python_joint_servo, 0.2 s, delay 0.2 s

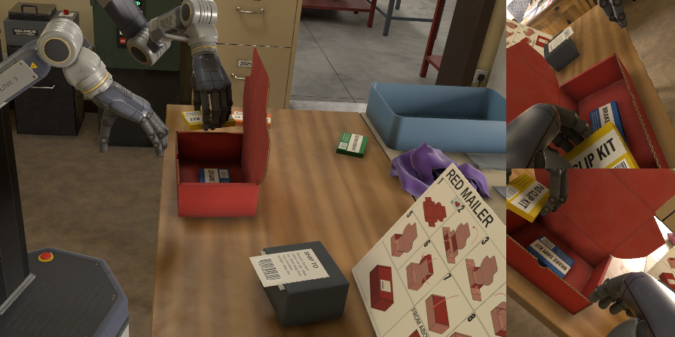R joints 76 29 -70 123 41 -91 -8, 411 -220 152, 0 0 -100, 91 42 0, 88, tips 15 -5 124, 21 98 126, 4 99 125, -13 99 122, -28 99 105. L joints 25 38 -54 97 43 -82 -13, 478 25 125, -1 1 -100, -58 81 1, 65, tips 16 -8 124, 21 -87 126, 4 -87 125, -12 -87 122, -28 -83 109. Torso joints 607. Base. Camera 826 -1138 675, -16 86 -49, 97 23 9
right.servo_j([1.330, 0.512, -1.226, 2.148, 0.723, -1.589, -0.135])
right.gripper.move(0.088)
right.move_thumb(0.015, -0.005, 0.124)
right.move_index(0.021, 0.098, 0.126)
right.move_middle(0.004, 0.099, 0.125)
right.move_ring(-0.013, 0.099, 0.122)
right.move_little(-0.028, 0.099, 0.105)
left.servo_j([0.438, 0.660, -0.946, 1.698, 0.748, -1.428, -0.233])
left.gripper.move(0.065)
left.move_thumb(0.016, -0.008, 0.124)
left.move_index(0.021, -0.087, 0.126)
left.move_middle(0.004, -0.087, 0.125)
left.move_ring(-0.012, -0.087, 0.122)
left.move_little(-0.028, -0.083, 0.109)
torso.move(0.607)
base.move(0.000, 0.000, 0.000)

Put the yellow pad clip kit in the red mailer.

right.servo_j([1.332, 0.510, -1.227, 2.149, 0.723, -1.589, -0.136])
left.servo_j([0.147, 0.849, -0.928, 1.341, 0.921, -1.257, -0.391])
left.gripper.move(0.050)
left.move_thumb(0.015, -0.031, 0.122)
left.move_index(0.021, -0.075, 0.125)
left.move_middle(0.004, -0.080, 0.125)
left.move_ring(-0.012, -0.084, 0.122)
